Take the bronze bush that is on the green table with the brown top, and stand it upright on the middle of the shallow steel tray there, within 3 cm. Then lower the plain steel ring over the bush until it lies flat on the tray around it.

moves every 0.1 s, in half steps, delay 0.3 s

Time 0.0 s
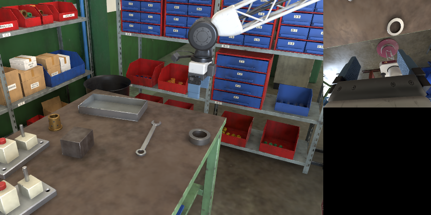C526 R533592471500600500542500591094e674481441

hold
R488502502
R470506507
R447510516500500502500
R423516523
R405518526502500502500
R397522528502500504500
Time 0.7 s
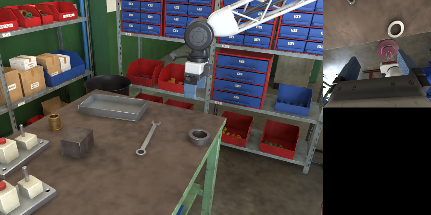C526 R527593473500600500542500591094e668482442

R393520530502500506500
R391522532
R391522532502500504500
R391522530502500506500
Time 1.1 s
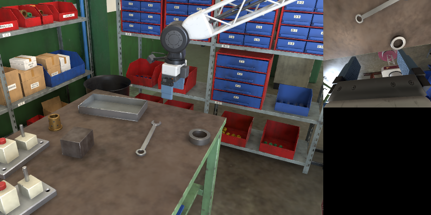C526 R506598479497600501542500591094e648487447

R391520530502500506500
R391520532502500506500
R391520532502500506500
R391520532502500506500
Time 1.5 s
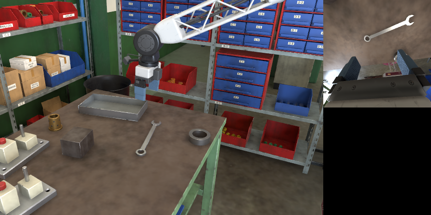C526 R483602485495600502542500591094e628496451

R391520532504500506500
R391520532504500506500
R391520530502500506500
R391520530502500506500
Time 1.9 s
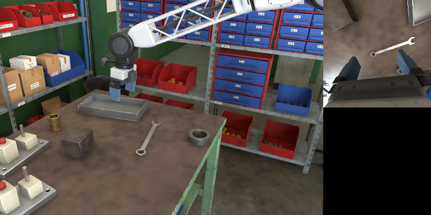C526 R459606492491600504542500591094e608507456

R391520532502500506500
R391522532502500506500
R393522530
R397520530502500504500
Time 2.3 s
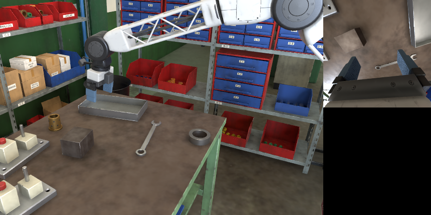C526 R436611499488599506542500591094e589522461

R401522530502500504500
R405524528502500504500e425604519
R411530526502500504500e427620519
R421536523e435628519
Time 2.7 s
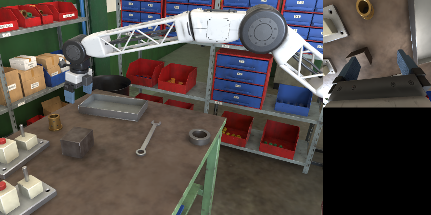C526 R414615505486599507542500591094e571541466

R429538521500500502500e437632517
R437542519e441630516
R447552514e449614514
R458556512
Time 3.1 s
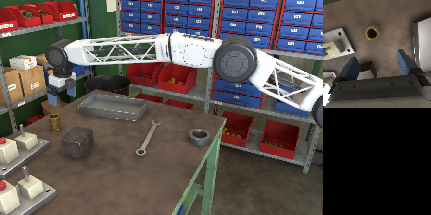C526 R397622510485599507542500591094e556568470

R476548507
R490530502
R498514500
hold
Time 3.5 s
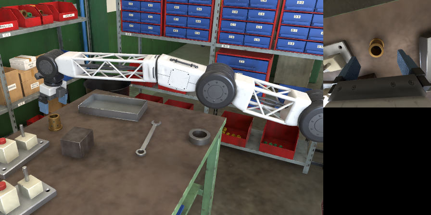C526 R388633513485599507542500591094e548588472

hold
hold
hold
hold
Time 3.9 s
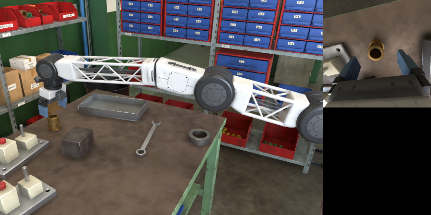C526 R388635513484598507542500591094e547588472

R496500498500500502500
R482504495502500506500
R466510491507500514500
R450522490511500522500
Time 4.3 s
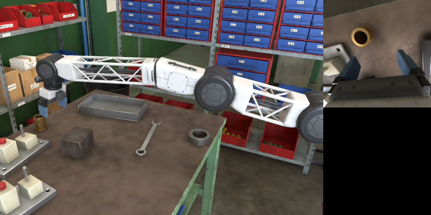C526 R387635512484598507542500591094e547588472

R442528492513500527500
R450542498511500524500
R462546504507500518460
R476542505504500510460
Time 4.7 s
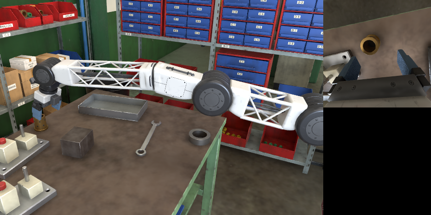C526 R378639511470594514542500591094e545594470

R486532505502500504460
R492514502500500500460
R498506502500500500460
R500502500500500500460
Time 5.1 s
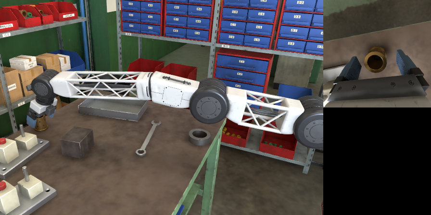C526 R372648512463591517542500591076e543600469

R500496500500500500460
R500500500500500500460
R500500500500500500460
R500500500500500500490
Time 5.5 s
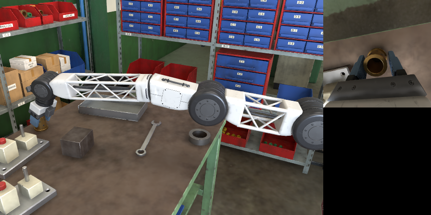C526 R372648512463591517542500591047e543601469

R500500500500500500490
R500500500500500500490
hold
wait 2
R500482500
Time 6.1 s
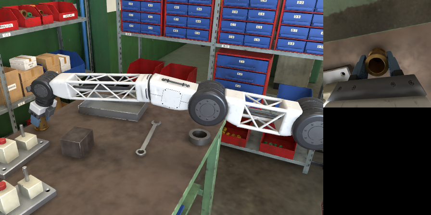C526 R372648512463591517542500591047e543601469

R502460502
R512430510
R527416517
R543428528e538402510
R555448536e549380514
R566462543e555370516
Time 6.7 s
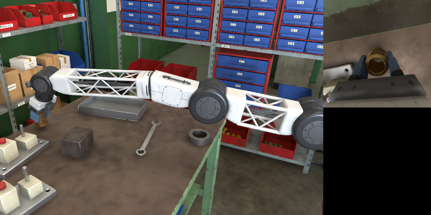C526 R373639513463591517542500591047e545593470

R578470551e561368520
R588482561e567382523
R595492564
R595494564
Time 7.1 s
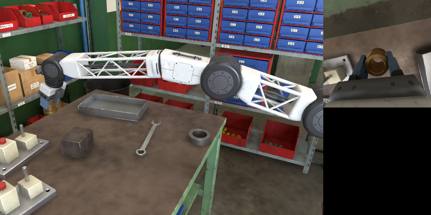C526 R386629521463591517542500591047e557567473

R595496564
R595498564
R595498562
R595498562
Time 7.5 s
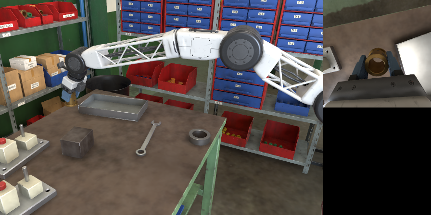C526 R406627535463591517542500591047e571548479

R595502564
R588504561
R578512553
R560516540
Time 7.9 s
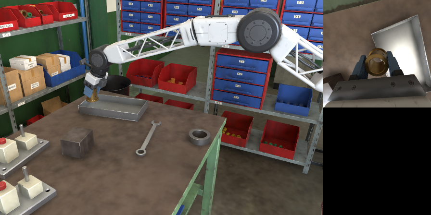C526 R426628548463591517542500591047e585536483

R539522526
R521518513
R508510506
hold
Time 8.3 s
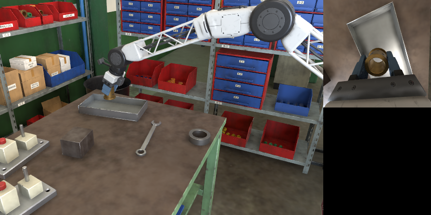C526 R441631558463591517542500591047e592531487

hold
hold
hold
hold
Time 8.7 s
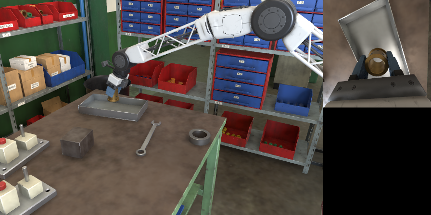C526 R443633560463591517542500591047e592531487

hold
R500510498500500502500
R500526498502500502500
R500540500502500504500
R500544500502500504500
R500540500
R500528500
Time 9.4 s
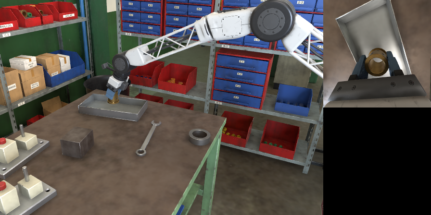C526 R442639559462591518542500591047e591533488

R500520500
R500516500
R502508500
hold
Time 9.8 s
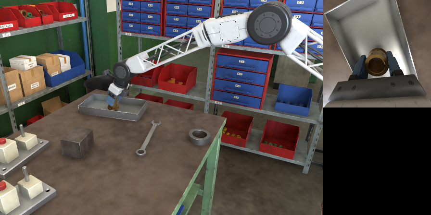C526 R442646560461590518542500591047e590536488

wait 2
R500502500500500500540
R500502500500500500540
R500502500502500500540
R500502500502500500540
R500500498500500500535
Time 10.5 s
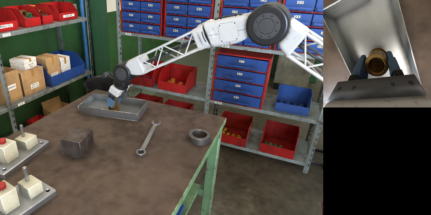C526 R442647560461590518542500591047e589536489

hold
R500500500
hold
hold
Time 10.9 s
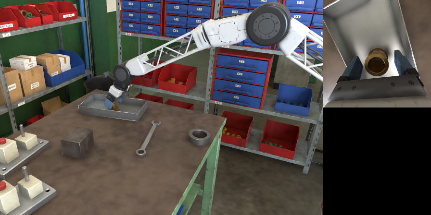C526 R442647559461590519542499591087e589536488

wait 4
R500500502
hold
hold
hold
R500482500
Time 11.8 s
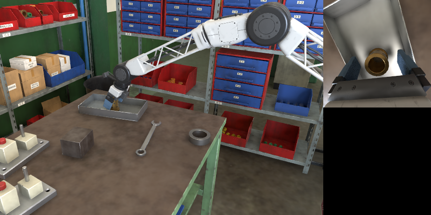C526 R442647560461590519542499591094e589536489

R504464498
R516446489
R531444479498500498500
R557456464498500494500
R580478449496500490500
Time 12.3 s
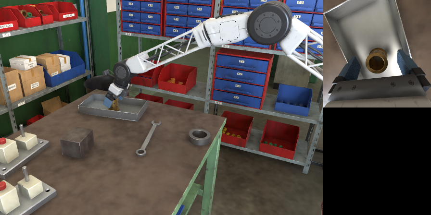C526 R443642559461590519542499591094e592532487

R592494440496500488500
R594498440494500488500
R594500440494500488500
R594502438493500486500
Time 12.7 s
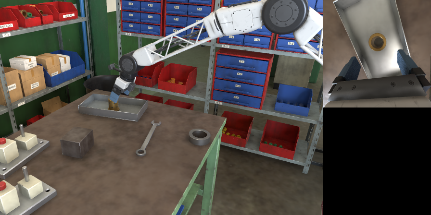C526 R456635551465592517542499591094e604521480

R596504438493500484500
R596502438491500484500
R594500438491500484500
R594502438493500484500
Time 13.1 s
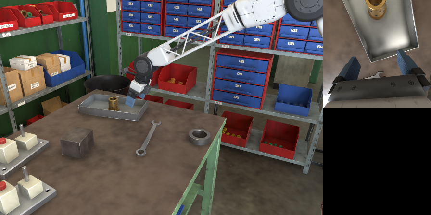C526 R476635538473595513542499591094e616511473

R596502440493500484500
R596502440493500484500
R594502438493500486500
R594502438493500486500
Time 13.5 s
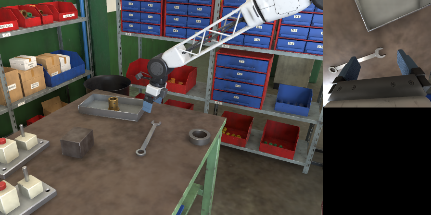C526 R497635525483598508542500591094e628503466

R594502438493500486500
R594504440493500486500
R592508440494500490500
R588514444496500492500
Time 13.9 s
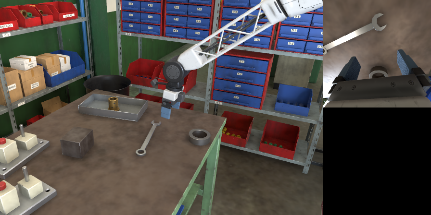C526 R517635512493600504542500591094e641496459

R574524453
R557530462
R535532477
R518528489
